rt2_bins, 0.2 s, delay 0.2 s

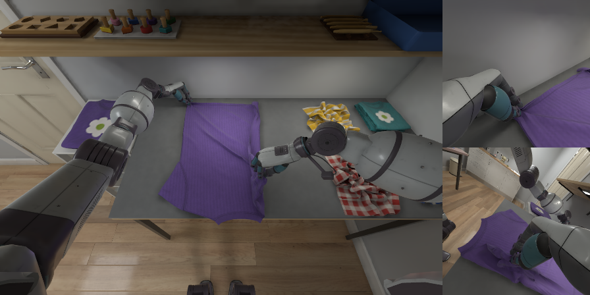R 453 -153 906, 1 12 -99, 12 99 12, 0, tips 20 48 154, 30 63 155, 6 64 154. L 960 187 827, 7 -49 -87, -92 30 -24, 0, tips 19 -48 154, 31 -61 154, 6 -63 156. Base. Head 0 54. Camera 155 0 1488, 58 0 -81, 0 -100 0

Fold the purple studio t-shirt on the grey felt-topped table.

0 129 112 128 128 128 128 255 128 128 128 128 128 128 128 128 128 128 128 128 128 128 128 255 128 128 128 128 128 128 128 128 128 128 128 128 128 128
